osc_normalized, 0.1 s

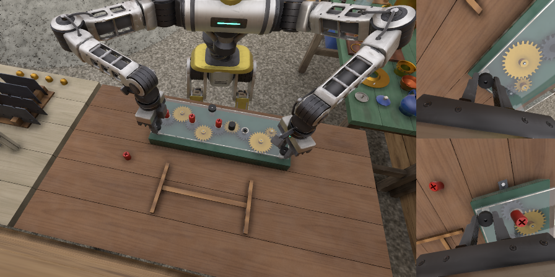R 390 -226 926, 0 0 -100, -97 23 0, 28. L 461 202 924, 1 0 -100, -94 -35 -1, 28. Base. Camera 809 -50 1559, -51 0 -86, -4 100 2

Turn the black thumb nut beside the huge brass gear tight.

[0.000, 0.000, 0.000, 0.000, 0.000, 0.000, 0.27, 0.000, 0.000, 0.000, 0.003, 0.005, -0.336, 1.00, 0.000, 0.000, 0.000]
